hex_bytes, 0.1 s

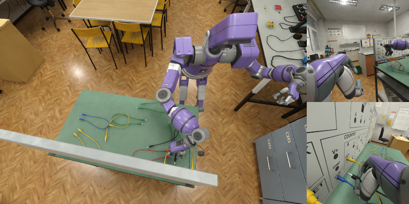R 85 869 125, -5 91 -40, -99 -1 11, 0, tips 19 35 106, 19 55 108, 6 46 62, -10 44 55. L 697 785 430, -62 75 -22, 19 42 89, 10, tips 18 -29 106, 17 -65 108, 6 -44 74, -10 -40 66. Base. Camera 1018, -4 87 49, 100 4 0

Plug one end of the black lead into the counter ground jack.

82B809816800800800FFF7FF8117EB8027ED7EA800800800800800800800800800800800800E44800800800800800800800800800800800800800800800
